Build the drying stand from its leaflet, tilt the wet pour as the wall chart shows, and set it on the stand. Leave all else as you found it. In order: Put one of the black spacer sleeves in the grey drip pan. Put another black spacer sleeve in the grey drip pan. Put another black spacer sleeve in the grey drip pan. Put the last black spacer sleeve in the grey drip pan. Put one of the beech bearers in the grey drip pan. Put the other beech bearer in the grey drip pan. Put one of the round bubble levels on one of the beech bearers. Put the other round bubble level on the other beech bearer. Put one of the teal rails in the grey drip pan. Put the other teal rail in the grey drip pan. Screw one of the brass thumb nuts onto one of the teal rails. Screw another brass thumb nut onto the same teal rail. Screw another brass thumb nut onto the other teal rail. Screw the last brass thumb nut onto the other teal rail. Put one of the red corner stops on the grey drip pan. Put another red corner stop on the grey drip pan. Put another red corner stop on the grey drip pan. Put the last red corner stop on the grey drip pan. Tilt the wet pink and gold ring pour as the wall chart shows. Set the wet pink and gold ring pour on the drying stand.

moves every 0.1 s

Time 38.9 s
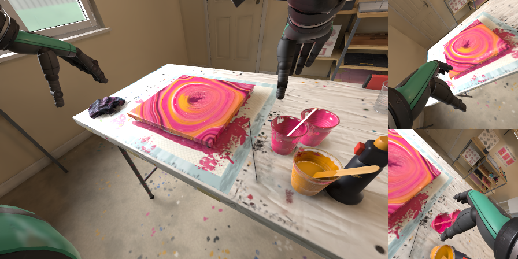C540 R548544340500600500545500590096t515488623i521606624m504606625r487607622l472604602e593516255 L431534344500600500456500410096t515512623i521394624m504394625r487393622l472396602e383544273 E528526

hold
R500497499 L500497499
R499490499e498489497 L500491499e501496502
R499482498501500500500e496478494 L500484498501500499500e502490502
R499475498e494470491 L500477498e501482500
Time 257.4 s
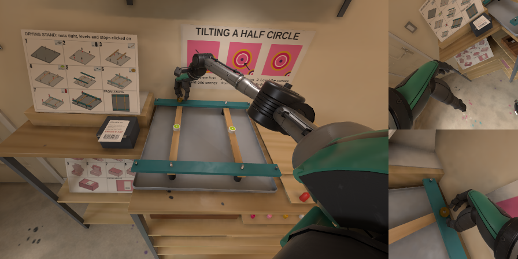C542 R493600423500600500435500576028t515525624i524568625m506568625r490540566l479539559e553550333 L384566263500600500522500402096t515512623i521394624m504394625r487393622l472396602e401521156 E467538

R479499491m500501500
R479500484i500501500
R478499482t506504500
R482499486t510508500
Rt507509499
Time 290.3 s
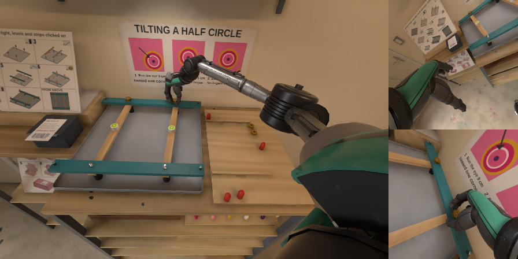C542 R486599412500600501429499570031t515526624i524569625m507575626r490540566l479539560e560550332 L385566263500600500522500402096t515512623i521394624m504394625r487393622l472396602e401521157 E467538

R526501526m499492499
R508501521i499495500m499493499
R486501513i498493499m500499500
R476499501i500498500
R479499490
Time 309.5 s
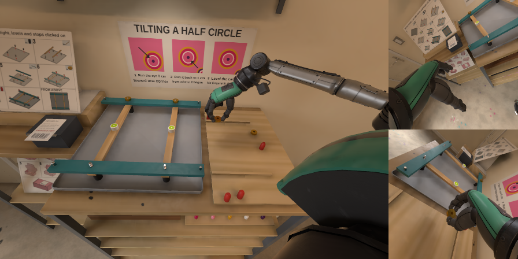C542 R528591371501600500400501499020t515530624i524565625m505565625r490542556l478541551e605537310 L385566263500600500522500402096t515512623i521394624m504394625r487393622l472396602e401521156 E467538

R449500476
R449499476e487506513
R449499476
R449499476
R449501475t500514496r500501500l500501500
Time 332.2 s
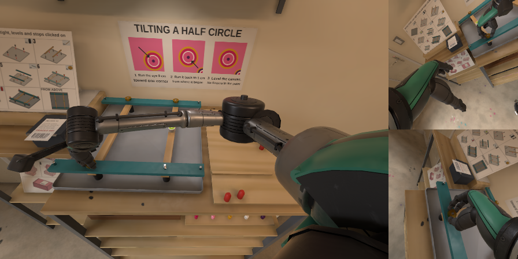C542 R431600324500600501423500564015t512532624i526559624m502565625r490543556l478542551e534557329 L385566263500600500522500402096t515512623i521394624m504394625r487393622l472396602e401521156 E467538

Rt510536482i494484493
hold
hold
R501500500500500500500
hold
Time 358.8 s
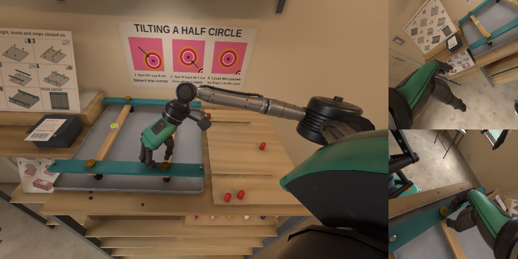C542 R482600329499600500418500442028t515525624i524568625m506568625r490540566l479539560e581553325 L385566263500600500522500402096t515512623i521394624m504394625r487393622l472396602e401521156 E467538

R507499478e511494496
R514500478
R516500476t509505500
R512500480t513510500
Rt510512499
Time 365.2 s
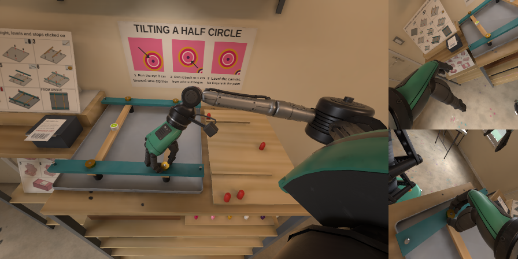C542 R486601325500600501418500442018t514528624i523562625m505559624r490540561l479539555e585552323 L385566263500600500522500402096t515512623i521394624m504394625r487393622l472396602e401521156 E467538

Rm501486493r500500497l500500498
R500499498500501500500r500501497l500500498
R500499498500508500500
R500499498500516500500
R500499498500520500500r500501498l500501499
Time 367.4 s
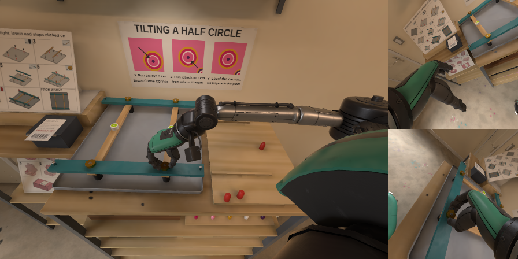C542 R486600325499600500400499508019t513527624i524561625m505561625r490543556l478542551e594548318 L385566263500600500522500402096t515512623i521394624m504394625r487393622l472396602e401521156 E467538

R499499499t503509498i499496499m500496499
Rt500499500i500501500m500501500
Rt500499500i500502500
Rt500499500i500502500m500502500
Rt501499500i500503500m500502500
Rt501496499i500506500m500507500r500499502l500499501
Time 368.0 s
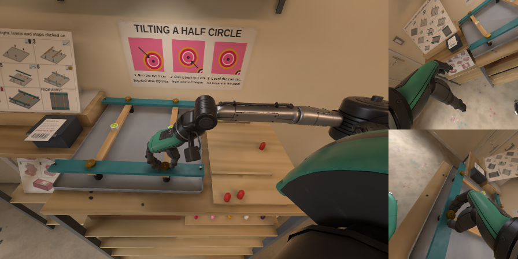C542 R486600325499600500400499508026t512523624i524564625m506564625r490543556l478542551e594548318 L385566263500600500522500402096t515512623i521394624m504394625r487393622l472396602e401521156 E467538

Rt503496499i500506500r500498503l501498503
Rt502499500i500505500m500505500r500497504l501498506
Rr500499505
R501497500i500501500r500499507l501499505
R501486500t501505500i500498500m500498500r500500504
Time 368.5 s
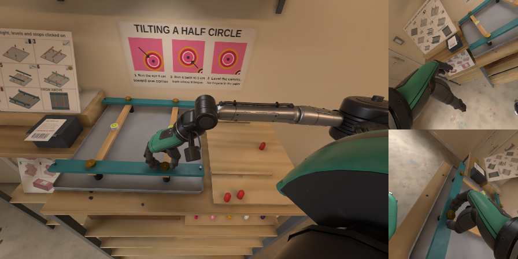C542 R486599325500600500400499508034t514522624i524570625m506570625r490540564l479539558e594548318 L385566263500600500522500402096t515512623i521394624m504394625r487393622l472396602e401521156 E467538

R502475504t501501500i500501500m501501500r500500503l500500502
R509473519t501505500i500498500m500498500r500500501
R517478535500501500500t500499500i500501500m500501500
R523487545500502500500
R525495548
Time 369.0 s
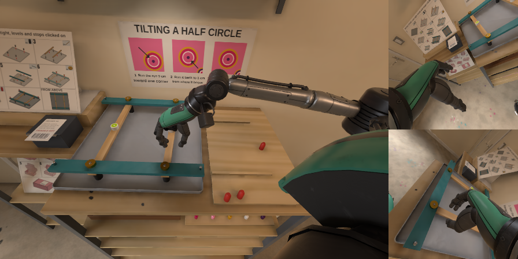C542 R493589340499600501400499510032t515524624i524570625m506570625r490540566l478539560e598543316 L385566263500600500522500402096t515512623i521394624m504394625r487393622l472396602e401521156 E467538

R525500550500502500500
R525500550
R525500549500502499500
R524500549
R524500549500502500500
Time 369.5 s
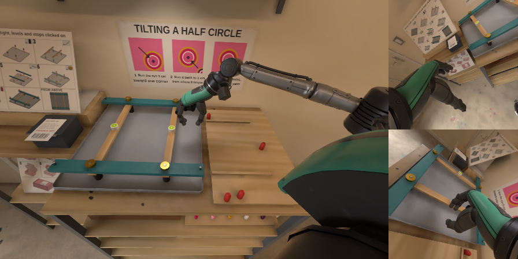C542 R506589366500600500401500512032t515523624i524570625m506570625r490540566l478539560e599542316 L385566263500600500522500402096t515512623i521394624m504394625r487393622l472396602e401521156 E467538

R525499550
R525499550501502500500
R525500549e484504512
R525500549500502499500e480503514
R524501548500502499500
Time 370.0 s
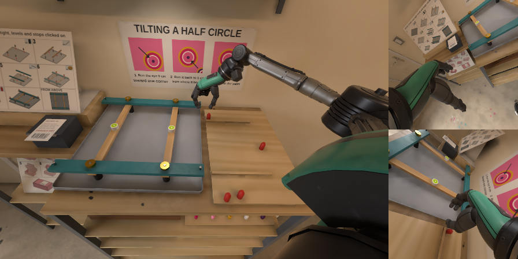C542 R519589392500600500401500516032t515523624i524570625m506570625r490540566l478539560e591545321 L385566263500600500522500402096t515512623i521394624m504394625r487393622l472396602e401521156 E467538

R522508544
R519515537501502499500
R512522523
R505527511
R501525503
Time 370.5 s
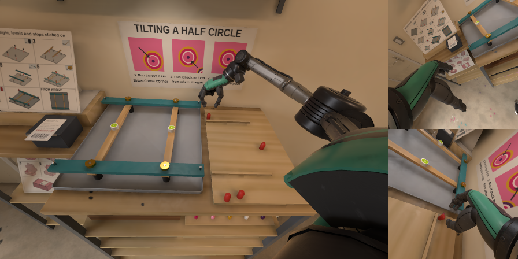C542 R526599405500600500402500517032t515523624i524570625m506570625r490540566l478539560e580549326 L385566263500600500522500402096t515512623i521394624m504394625r487393622l472396602e401521156 E467538

R501518500
R500509500
hold
hold
hold
hold
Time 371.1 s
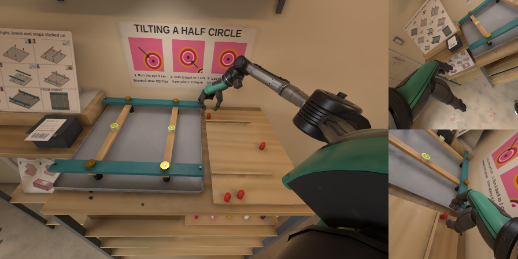C542 R526603405501600500402500517032t515523624i524570625m506570625r490540566l478539560e580551326 L385566263500600500522500402096t515512623i521394624m504394625r487393622l472396602e401521156 E467538

R501508499
R501517499500499501500
R500520499
R500518500
R501514500
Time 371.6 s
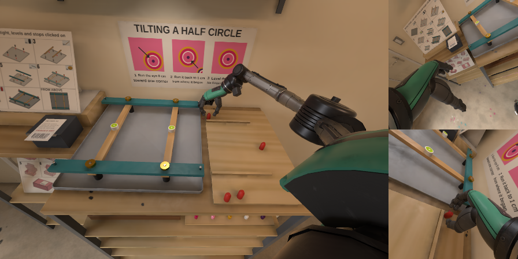C542 R526611405500600500401500516032t515523624i524570625m506570625r490540566l478539560e578553326 L385566263500600500522500402096t515512623i521394624m504394625r487393622l472396602e401521156 E467538

R501511500
R500506501m500500501
hold
hold
Rt500502500i500498500m500497500
Rt500508500i500492500m500491499
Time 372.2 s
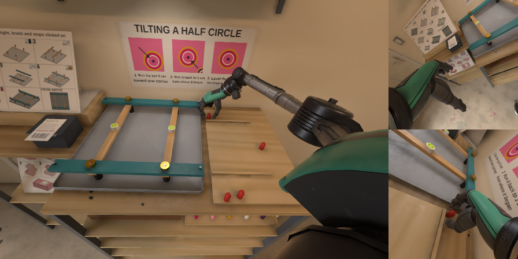C542 R526613405500600501401499516031t515524624i524570625m507570626r490540566l478539560e578555326 L385566263500600500522500402096t515512623i521394624m504394625r487393622l472396602e401521156 E467538

Rt500511500i500489500m500488499
Rt500510500i500490500m499494500
Rt500503500i500495500m499495500
Rt500500499i500500499m499498499
Rt501504498i499499499m500496498r500500499l501500499
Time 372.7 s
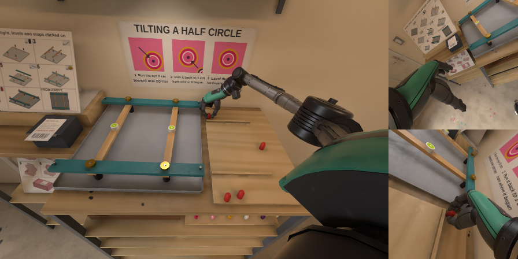C542 R526613405500600501401500516013t515532624i524559625m506560626r490540566l478539560e578555326 L385566263500600500522500402096t515512623i521394624m504394625r487393622l472396602e401521156 E467538

Rt501509497i499497499m500496498r500500497l501500497
Rt501510497i499496499m500496498
Rm500495498r500500497l501500497
Rt500509498i499496499r500500497
Rl500500498
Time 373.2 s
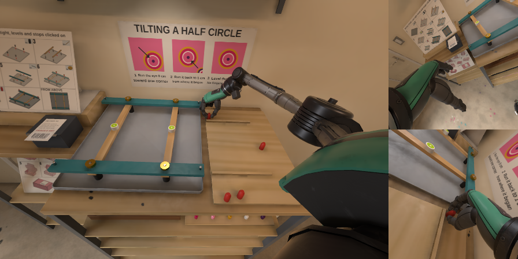C542 R526613405500600501401500516011t516533623i523559625m507560625r490540562l479539556e578555326 L385566263500600500522500402096t515512623i521394624m504394625r487393622l472396602e401521156 E467538

Rt499507499m499496499r500500497l500500498
R500498500t499505499i500497499l500500498
R500489500500502500500r500501497l500501498
R500478500500505500500t500507498l500501498
R500468500500510500500t500509497i499497499m500495498e517485496
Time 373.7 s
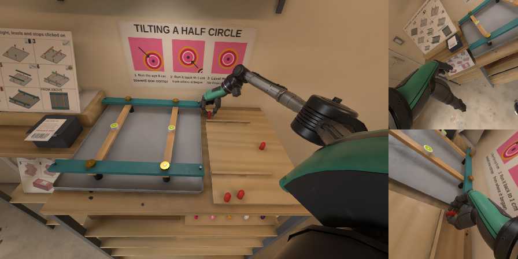C542 R526609405500600501402500520011t515533624i524559625m506560625r490541558l479540553e580553326 L385566263500600500522500402096t515512623i521394624m504394625r487393622l472396602e401521156 E467538

R500464500500514500500t500508498m500496498r500501499l500501499
R499463500499517500500t500505498i500498499
R497465501499517500500t500506498r500501499l500501499
R491468507500517500500t500507498i500497499r499501499
R484474513500517500500t500509497r499501499
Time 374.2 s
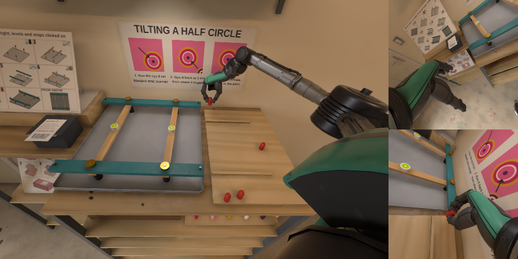C542 R525591407500600500412500547011t515533624i524559625m506559625r490542556l478541551e587546324 L384567263500600500522500402096t515512623i521394624m504394625r487393622l472396602e401521156 E467538

R477485517500517500500t500507498r500501499
R475496520500517500500t500506498
R478507517500514500500t500507498
R485515512500511500500t500508498i499496499m500495498
R493517506501507499500t500509498
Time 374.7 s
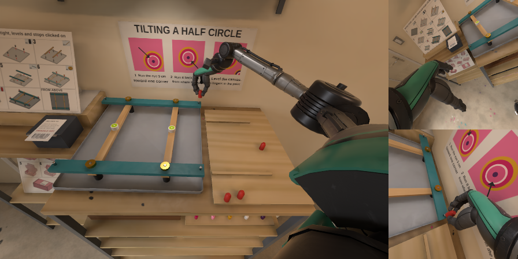C542 R514590415500600499427501569011t515533624i524558625m506560625r490543556l478542551e577547328 L385567263500600500522500402096t515512623i521394624m504394625r487393622l472396602e401521156 E467538

R498515502t500507498i499497499
R500509499t500505499i499498500m500496499
Ri499498499
hold
Ri500498499m500497498
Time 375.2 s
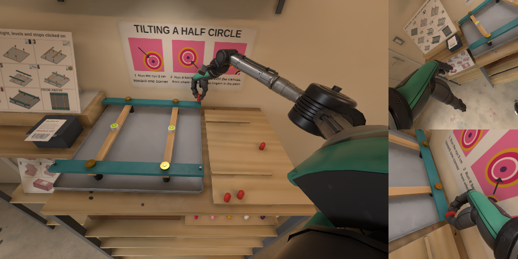C542 R513594415501600500429500570012t515532624i523558625m506559625r490543556l478542551e576548328 L385567263500600500522500402096t515512623i521394624m504394625r487393622l472396602e401521156 E467538

hold
hold
R500501501
R499503502
R498503502
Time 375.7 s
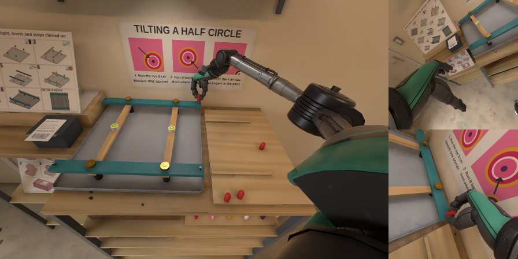C542 R513595416501600500429500570012t515533624i524558625m507560625r490543556l478542551e576548329 L385567263500600500522500402096t515512623i521394624m504394625r487393622l472396602e401521156 E467538

R499502501
R500501501
R500501500
R500501499
R500502498
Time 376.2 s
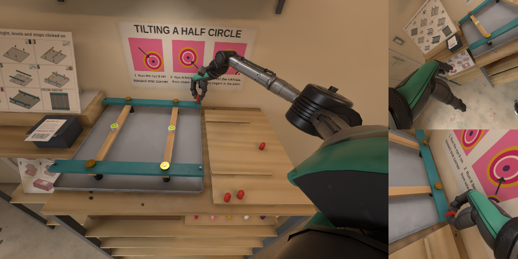C542 R513595416501600500429500570012t515533624i524558625m507560625r490543556l478542551e575549329 L385567263500600500522500402096t515512623i521394624m504394625r487393622l472396602e401521156 E467538

hold
R502501499
R502500500
R501500501
R500500501
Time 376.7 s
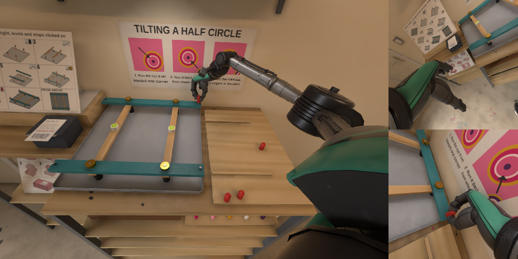C542 R513596416501600500429501570012t515533624i524558625m507560625r490543556l478542551e576549328 L385567263500600500522500402096t515512623i521394624m504394625r487393622l472396602e401521156 E467538

R499500501
R499500500
hold
hold
hold
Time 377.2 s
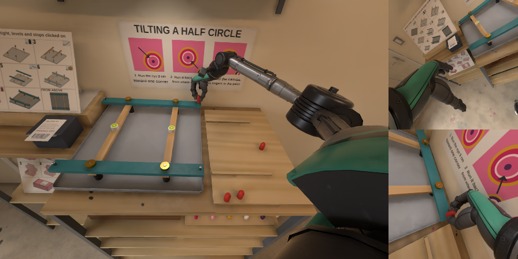C542 R513596416501600500429501570012t515533624i524558625m507560625r490543556l478542551e575549329 L385567263500600500522500402096t515512623i521394624m504394625r487393622l472396602e401521156 E467538

R500502500t501513496i499495498m499494498r500500501l501500501
R500504500t502522492i498490497m499489496
R500507500t502525489i498488495m499488494
R500507500t502525490i498487495m499486494
R500507501i498488495r499501499l500500499
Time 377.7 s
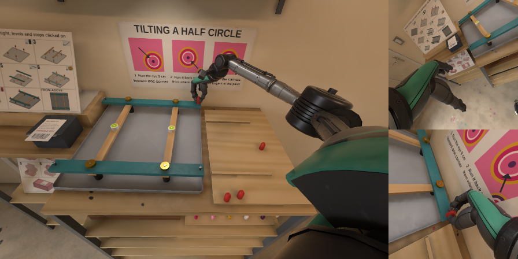C542 R513598416501600500429500570009t515534623i524557624m506559625r490543557l479542552e575550329 L385567263500600500522500402096t515512623i521394624m504394625r487393622l472396602e401521156 E467538

R500508501t503526489
R500509501t503528488i497488495m500487494
R500510501t503529487i497487495m500486493
R500510501499500500500t503529487
Rt503528488
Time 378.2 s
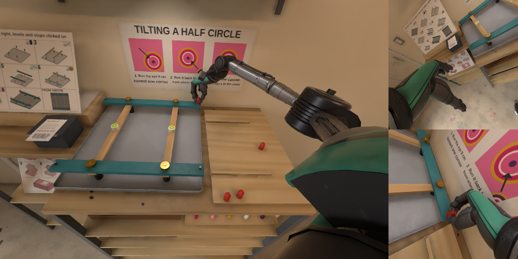C542 R513599416500600501429500570008t515534624i523556624m505558624r489543556l478542551e575550329 L384567263500600500522500402096t515512623i521394624m504394625r487393622l472396602e401521157 E467538

Ri498488495m500487494
Rt502527489m501488494
Rt502526490i498489496m501488495
R500507501t502524490i497490496m500489495
R500502500t501524491
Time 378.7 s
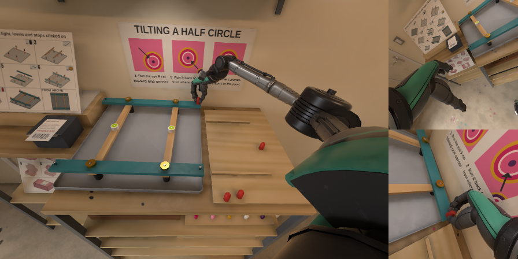C542 R513599416500600501429500571009t515534624i524556624m506558625r489543556l478542551e575550329 L385567263500600500522500402096t515512623i521394624m504394625r487393622l472396602e401521157 E467538

R500500500t500512496i499495498m500494498
Rt501500500i501500500m501500500
Rt501499500i501501500m501501500
Rt500499500i500502500m500502500
Rt500499500i500502500m500502500
Rt500498500i500503500m500502500
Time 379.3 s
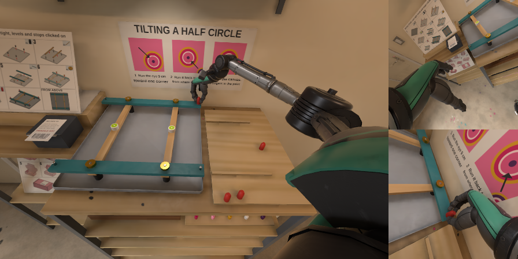C542 R513599416501600500429500570014t515531624i524558625m507560625r489543556l478542551e575550328 L385566263500600500522500402096t515512623i521394624m504394625r487393622l472396602e401521156 E467538

Rt500492500i500510500m500509500r500498503l500499503
Ri500510501m500509500r500499503
Rt500495500r500498506l501498506
Ri499503500r500499504
Rr500500504l500500503
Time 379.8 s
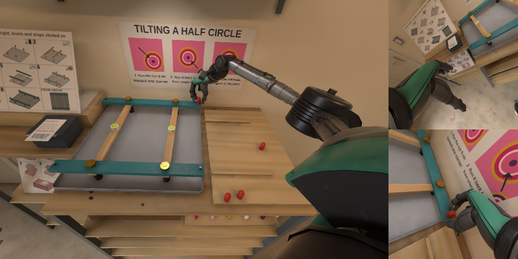C542 R513599416501600500429500570031t515523624i524569625m507570625r490541562l479539557e575550328 L385567263500600500522500402096t515512623i521394624m504394625r487393622l472396602e401521156 E467538

Rr500500502l500500502
R500494500r500500502
R500485500r500500502
R500478500l501500501
R500476500r500499501
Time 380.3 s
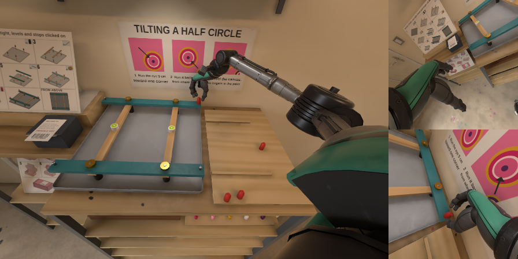C542 R513594416500600500429500570032t515523624i524570625m507570625r490541565l478539559e576548329 L385567263500600500522500402096t515512623i521394624m504394625r487393622l472396602e401521156 E467538

R500480500
hold
R500498500
hold
hold
B498502498
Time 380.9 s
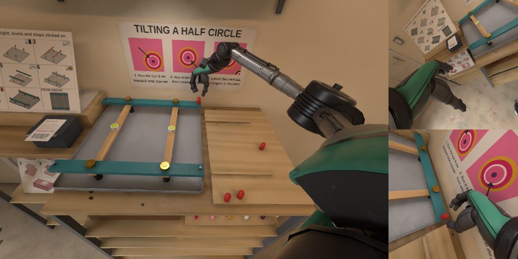C542 R513589416501600500429500570032t515523624i524570625m507570625r490540566l479539559e576547329 L385567263500600500522500402096t515512623i521394624m504394625r487393622l472396602e401521156 E467538

B491508491
B482517482
B475524475
B471528471
B471529470
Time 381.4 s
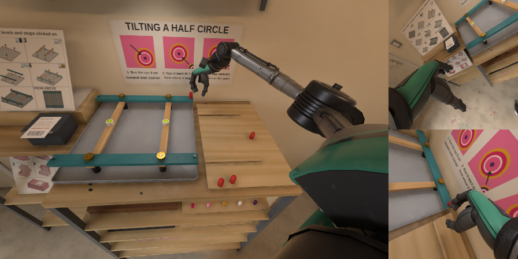C542 R513589416501600500429500570032t515523624i524570625m507570625r490540566l479539559e575547329 L385566263500600500522500402096t515512623i521394624m504394625r487393622l472396602e401521156 E467538

B474526473
B480519480
B489510489
hold
hold
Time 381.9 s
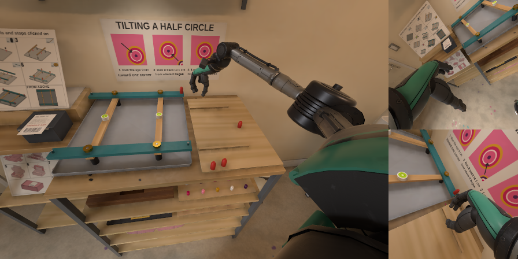C542 R513588416501600501429500570032t515523624i524570625m507570625r490540566l479539559e576547330 L385567263500600500522500402096t515512623i521394624m504394625r487393622l472396602e401521157 E467538

hold
hold
hold
hold
hold
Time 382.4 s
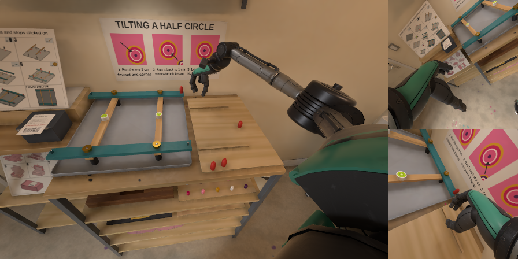C542 R513588416501600500429500570032t515523624i524570625m507570625r490540566l479539559e576547329 L385567263500600500522500402096t515512623i521394624m504394625r487393622l472396602e401521157 E467538

hold
hold
hold
R512499494
R526500488
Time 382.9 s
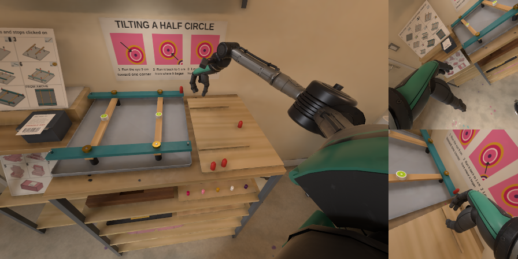C542 R515589415501600500429500570032t515523624i524570625m507570625r490540566l479539559e578547328 L385567263500600500522500402096t515512623i521394624m504394625r487393622l472396602e401521156 E467538

R540500482
R547500479500499500500
R551500477500498500500
R551500476
R552500476499499501500
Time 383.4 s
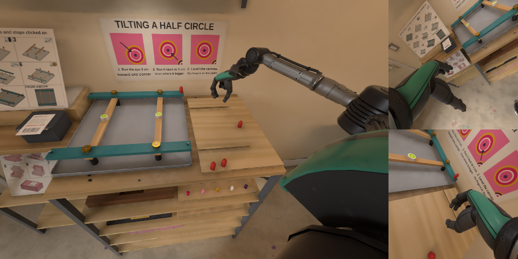C542 R536589405501600501428500569032t515523624i524570625m507570625r490540566l479539559e599542316 L384567263500600500522500402096t515512623i521394624m504394625r487393622l472396602e401521156 E467538

R551501477499499501500
R548506478499498500500
R542513481
R528523488
R513528495
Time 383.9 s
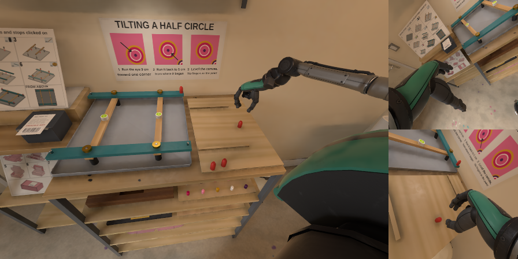C542 R561594394500600501427500568032t515523624i524570625m507570625r490540566l479539559e611531303 L384566263500600500522500402096t515512623i521394624m504394625r487393622l472396602e401521157 E467538

R504527499
R501520500
R500510500
R500503499
hold
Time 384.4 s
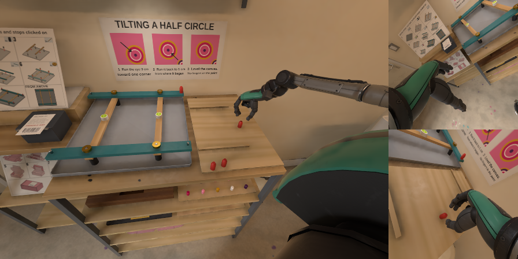C542 R562603394500600500427500568032t515523624i524570625m507570625r490540566l479539559e610532304 L385567263500600500522500402096t515512623i521394624m504394625r487393622l472396602e401521156 E467538

hold
hold
R500508499500499500500
R499517498
R499520498
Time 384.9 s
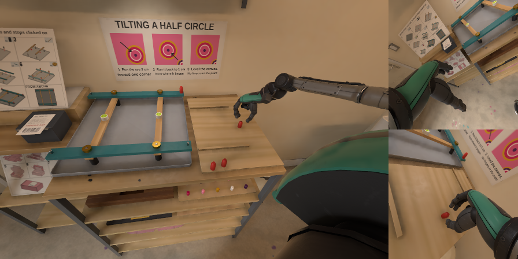C542 R562607393500600500426500567032t515523624i524570625m507570625r490540566l479539559e610533304 L385567263500600500522500402096t515512623i521394624m504394625r487393622l472396602e401521156 E467538

R499518499
R500514500
R500510500
R500506500
hold
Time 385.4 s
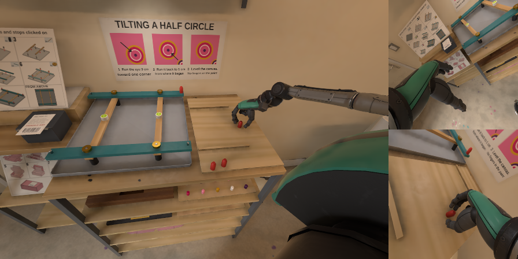C542 R561613393500600500426500567032t515523624i524570625m507570625r490540566l479539559e609535305 L385567263500600500522500402096t515512623i521394624m504394625r487393622l472396602e401521156 E467538

hold
Rt500502500i500499500m500498500
Rt500508500i500493500m500492500
Rt500512500i500490500m500488500
Rt500511500i500490500m500493500
Rt500503499i500499500m500498499
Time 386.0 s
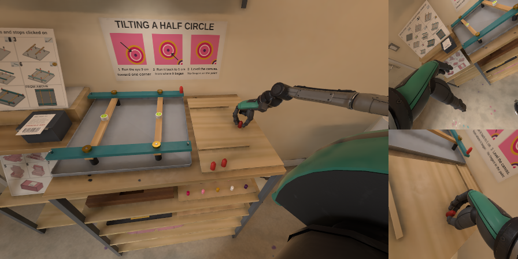C542 R561614393500600500426500567013t515533625i524560625m507561626r490540566l479539559e609535305 L385567263500600500522500402096t515512623i521394624m504394625r487393622l472396602e401521156 E467538

Rt500506498i499499499m499497498r500500498l500500498
Rt501507497m499496498r500500497
Rt500503499i500499500m500498499r500500497l501500497
Rt500503499i500499500m500497499r500500497
Rr500500497l501501498
